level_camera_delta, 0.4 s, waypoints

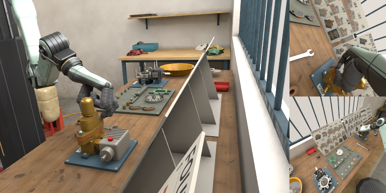R -154 278 636, 0 91 -41, 100 -1 -2, 1, tips 20 41 129, 25 67 131, 9 54 78, -14 51 69. Base. Camera 363, -2 32 95, 100 7 0

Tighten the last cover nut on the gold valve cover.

R498501498495529500499t505522488i504480487m500500499r500500499
